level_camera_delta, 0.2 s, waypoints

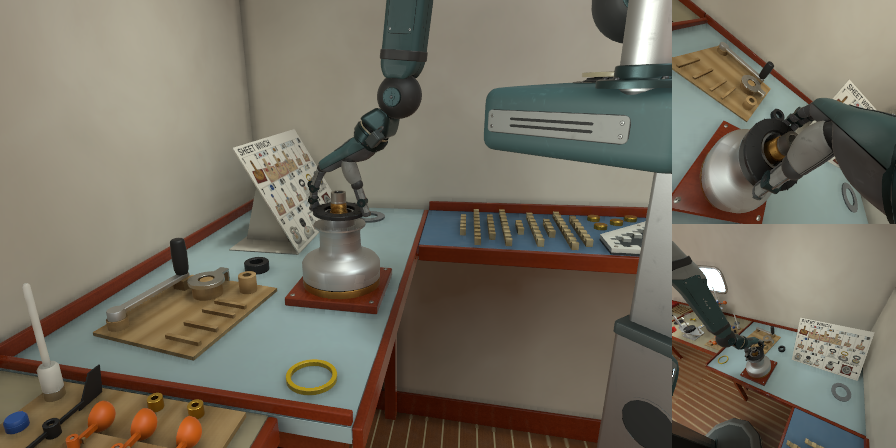R -5 232 848, -2 100 1, -88 -3 47, 96, tips 15 -12 123, 21 100 125, 4 102 126. Base. Camera 408, -1 30 95, 100 4 0

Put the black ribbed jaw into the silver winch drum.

R500500499500500500486t501520504i499479502m500499500 B500500500
